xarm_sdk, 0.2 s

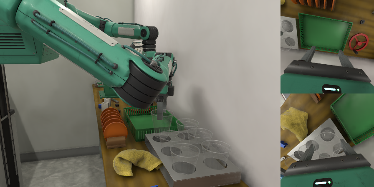R 530 40 160, 0 0 -100, 35 94 0, 87. L 517 322 273, 1 -1 -100, -11 99 -1, 78. Base. Camera 347 -817 452, 11 97 -23, 99 -11 0
right.set_servo_cartesian([530.2, 40.1, 160.2, 179.8, 0.0, 159.3])
right.set_gripper_position(669)
left.set_servo_cartesian([516.6, 322.0, 273.2, -179.5, 0.4, -173.8])
left.set_gripper_position(601)
base.move(0.0, 0.0, 0.0)

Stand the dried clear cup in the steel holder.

right.set_servo_cartesian([531.0, 40.1, 131.3, 179.7, 0.0, 159.2])
right.set_gripper_position(650)
left.set_servo_cartesian([516.7, 322.0, 273.2, -179.6, 0.4, -173.8])
base.move(0.1, 0.1, 0.0)
